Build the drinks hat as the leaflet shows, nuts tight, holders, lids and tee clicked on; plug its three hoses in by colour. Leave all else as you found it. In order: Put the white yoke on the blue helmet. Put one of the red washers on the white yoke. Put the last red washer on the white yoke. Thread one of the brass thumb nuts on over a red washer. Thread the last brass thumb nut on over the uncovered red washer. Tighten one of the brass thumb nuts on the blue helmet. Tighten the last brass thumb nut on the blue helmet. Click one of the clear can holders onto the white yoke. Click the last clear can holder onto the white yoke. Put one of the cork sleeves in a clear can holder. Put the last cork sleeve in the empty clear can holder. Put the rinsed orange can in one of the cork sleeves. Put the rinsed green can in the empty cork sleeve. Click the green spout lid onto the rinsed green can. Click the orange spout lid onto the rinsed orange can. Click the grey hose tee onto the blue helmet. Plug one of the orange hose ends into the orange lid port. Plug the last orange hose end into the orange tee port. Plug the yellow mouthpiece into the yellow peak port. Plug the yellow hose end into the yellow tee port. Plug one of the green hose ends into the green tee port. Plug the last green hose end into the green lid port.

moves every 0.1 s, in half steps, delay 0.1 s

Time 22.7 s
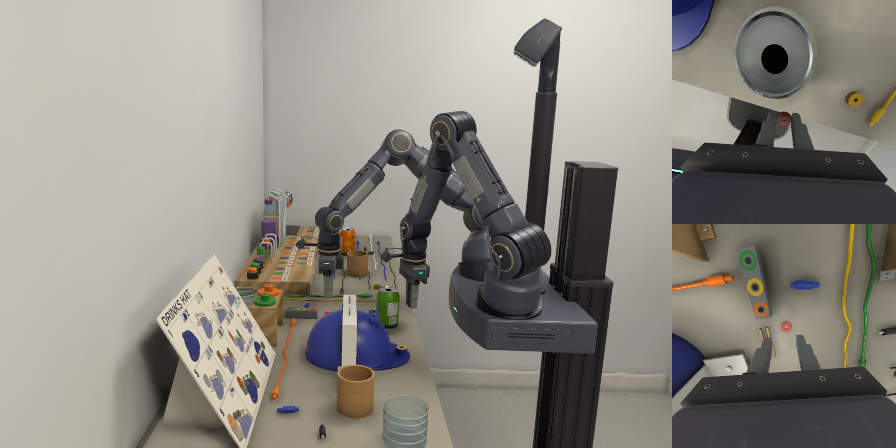C513 R496649662500600500508500600035e547538692 L557648647500600500478500597021e575519616

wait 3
R502498500
hold
hold
R500498500
hold
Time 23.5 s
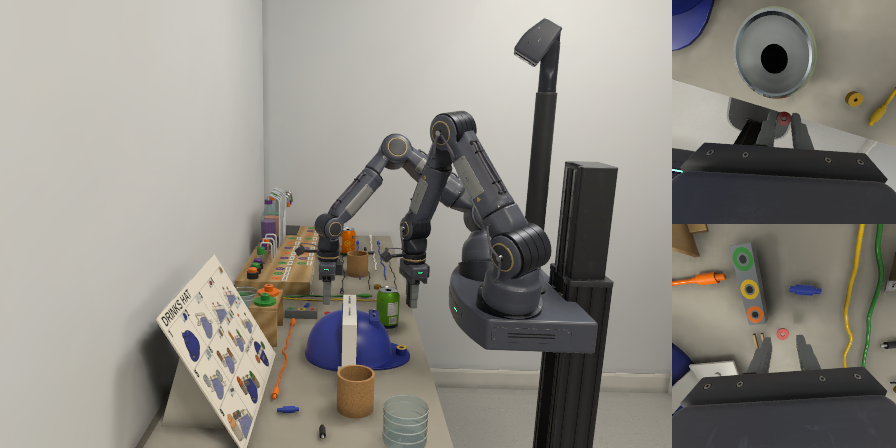C513 R496652663499600500503500600035e546540693 L558648647500600500478500597021e575519616

hold
R502498498
hold
R504506499
R505520497500500498500
R507532495
R507536495
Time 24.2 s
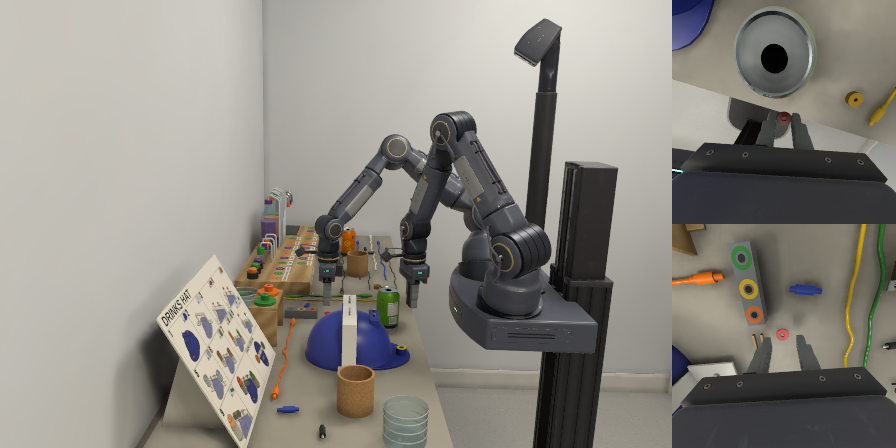C513 R496654663500600500503500600035e545541693 L558648647500600500478500597021e575519616

R505528497
R502522498
R500514498
hold
hold
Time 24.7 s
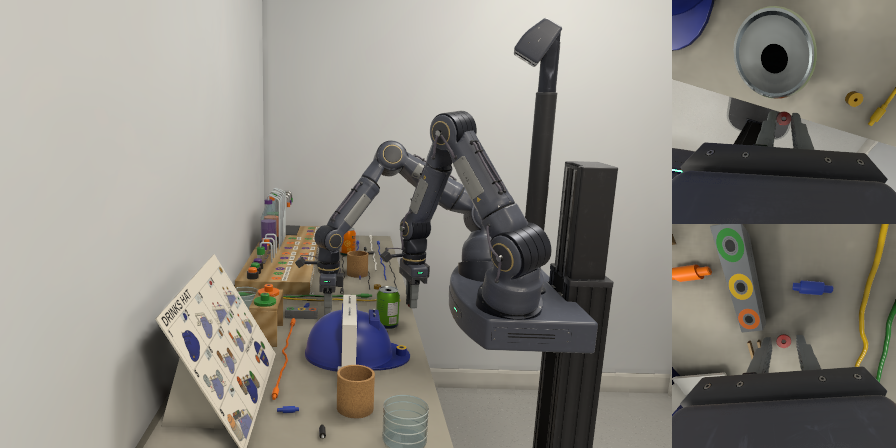C513 R496661663500600500503500600035e542546691 L558648647500600500478500597021e575519616

R502498500500500500497
hold
hold
hold
R502498498500500500497
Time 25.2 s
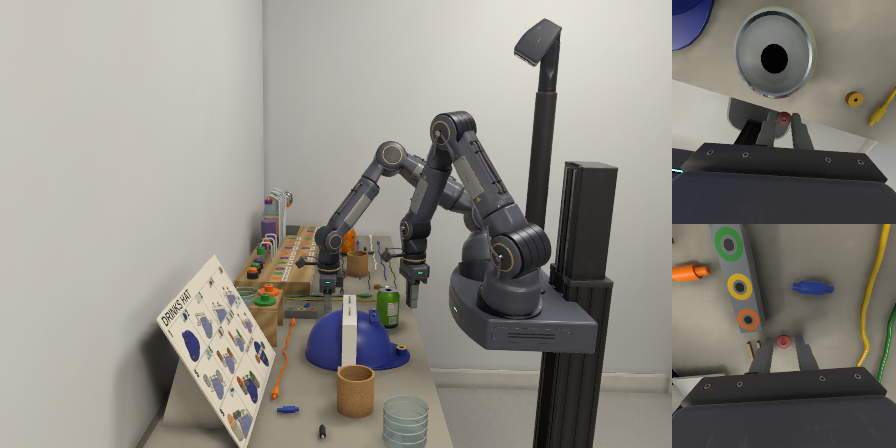C513 R496662663500600500503500600032e542546691 L558648647500600500478500597021e575519616

hold
R500498498500500500497
hold
R502498498500500500497
hold
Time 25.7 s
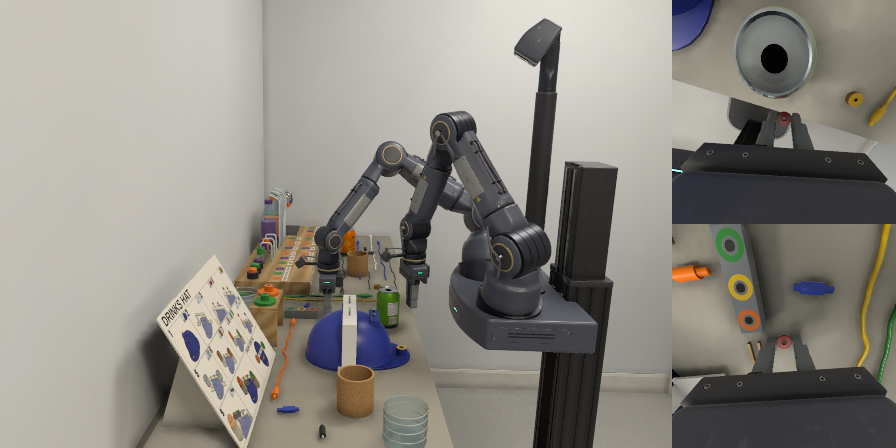C513 R496662663500600500503500600023e542546691 L558648647500600500478500597021e575519616

R502498500502500500497
hold
R500498498500500500497
hold
hold
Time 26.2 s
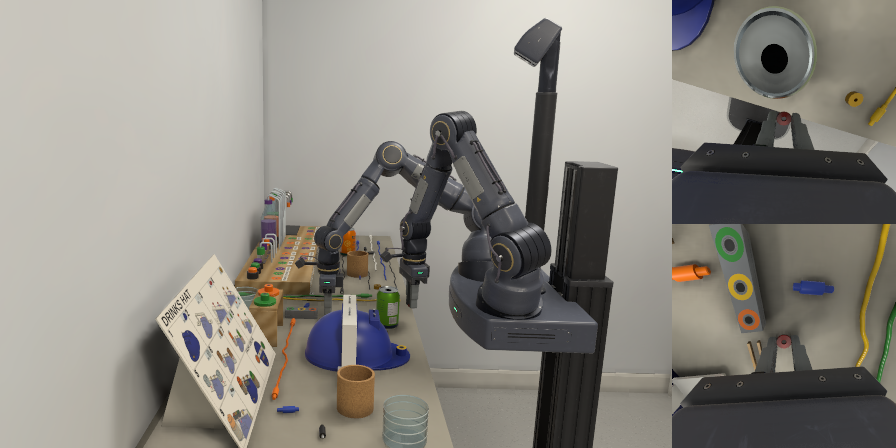C513 R496662663501600500503500600020e542546691 L558648647500600500478500597021e575519616

hold
R502482498 L512490478500496500500
R502466498 L520480453500492500500
R502448498 L522468425500486500500
R502444498 L519462408500482500500
R502450498 L506456400500482500500
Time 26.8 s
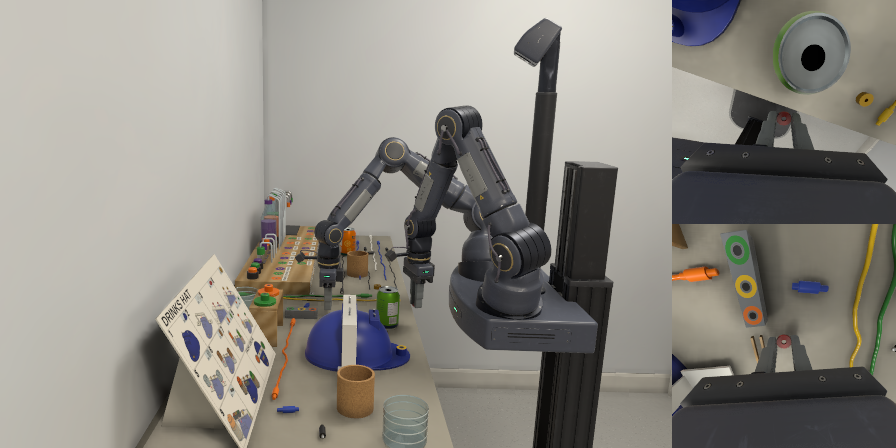C513 R496656663500600500503500600020e544542692 L560644638500600500472500596021e578515609

R502464498 L487456401500482500500
R502482500 L465458401500482500500
R502494500 L448460405498482500500
L433462410498482500500
L422464419498484502500
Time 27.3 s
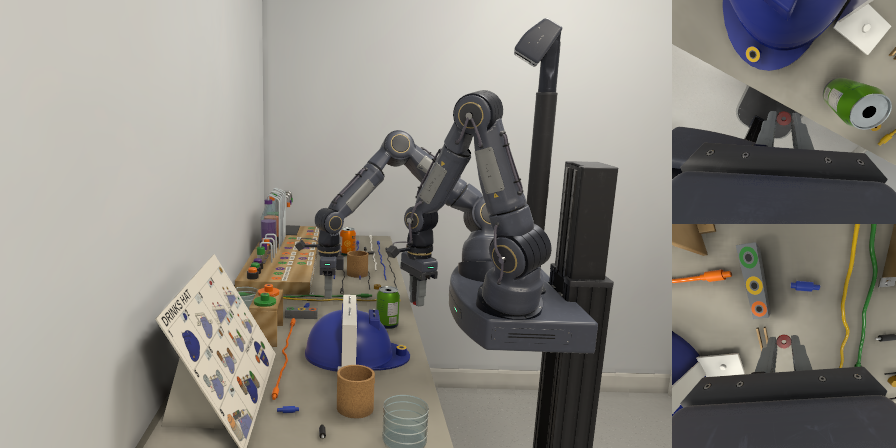C513 R497648663501600500503500600020e547538693 L555633612500600500457500590021e583507585

L413468425500486502500
L408470431500488500500
L403470436498488500500
L402472442498488502500
L403476448500490502500
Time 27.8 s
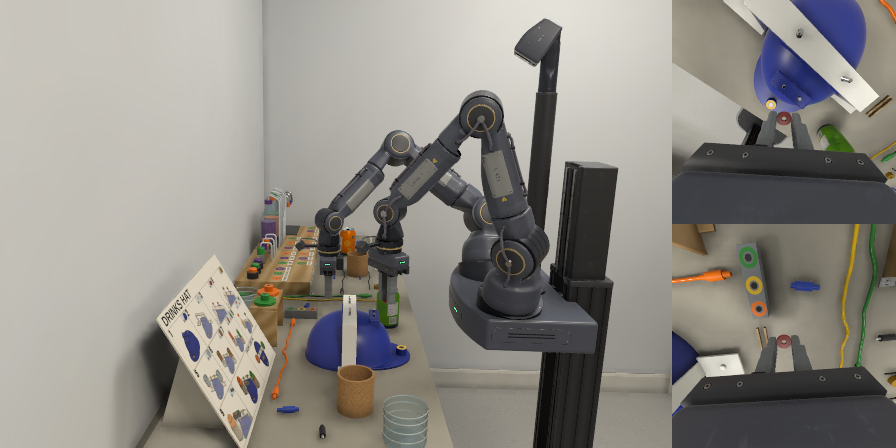C513 R497648663501600500503500600020e547538693 L532625593500600500445500584021e581508572

L409478451500490500500
L427482462500492500500
L449488474
L476492488500498502500
L492496497
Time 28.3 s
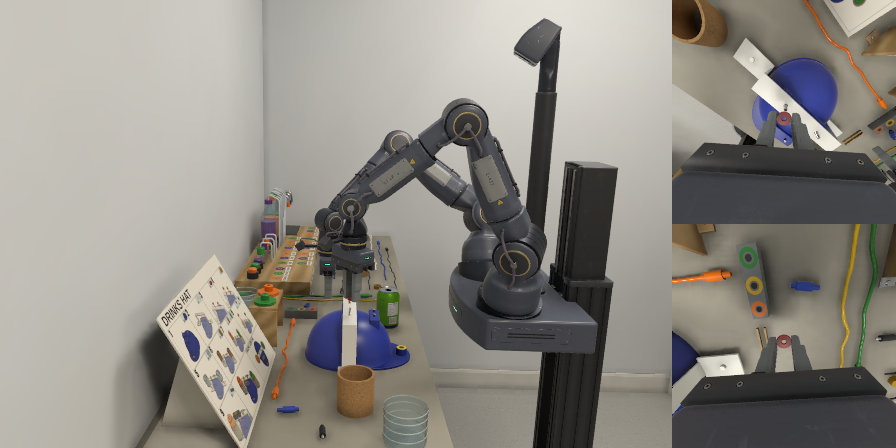C513 R496648663501600500503500600020e547538693 L511620581500600500439500579021e572512571

hold
hold
L502500500
L504504501
L504508503
L504510503
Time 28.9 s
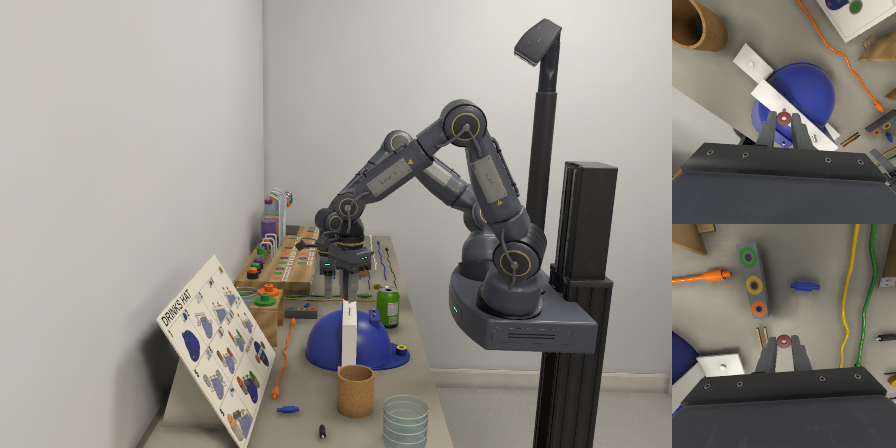C513 R497648663501600500503500600020e547538693 L510620581500600500439500579021e571513571

L504510503
L506510501
L506510503498500500500
L504510503
L504510503
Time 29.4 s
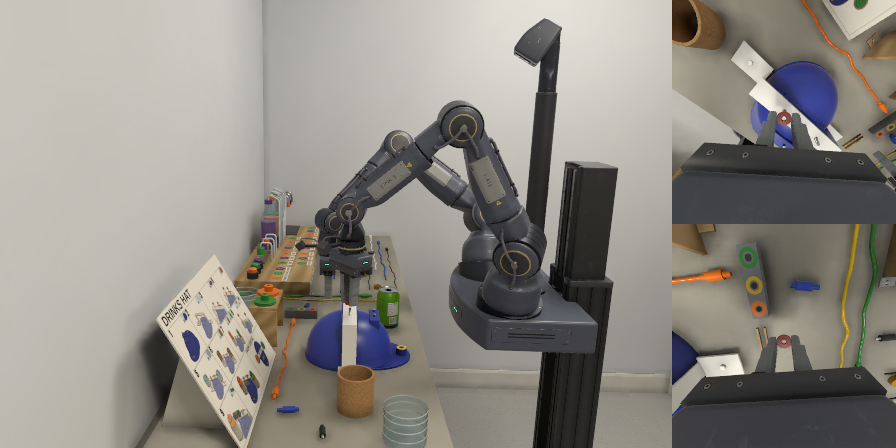C513 R497648663501600500503500600020e547538693 L511623581500600500439500579021e570513572

L504510501
L504510501
L502510500
L502512500
L502512500
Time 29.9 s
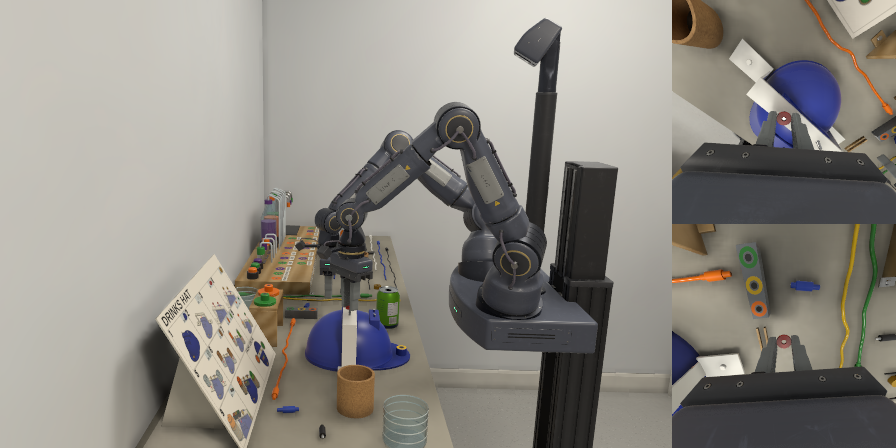C513 R497648663501600500503500600020e547538693 L511626582500600499439500579021e568514573

L502510500
L502510500
L502510500
L502508500
L502504500
